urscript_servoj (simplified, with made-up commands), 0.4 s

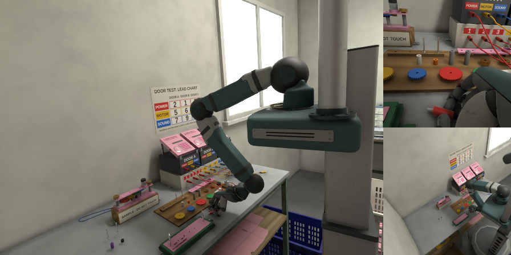R joints -4 100 120 -91 51, 361 54 -3, 35 49 -80, 82 -57 1, 1, tips 19 35 106, 20 56 107, 7 45 64. Torso joints 841. Camera -76 733 527, 58 -79 -18, -81 -57 -10
servoj([-0.0617, 1.7468, 2.0912, -1.5855, 0.8879])
rq_move(253)
set_thumb([0.019, 0.035, 0.106])
set_index([0.020, 0.056, 0.107])
set_middle([0.007, 0.045, 0.064])
set_torso([0.841])

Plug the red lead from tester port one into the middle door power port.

servoj([0.0000, 1.7125, 2.1740, -1.6326, 0.8847])
rq_move(254)
set_thumb([0.020, 0.048, 0.099])
set_index([0.022, 0.044, 0.101])
set_middle([0.007, 0.046, 0.061])
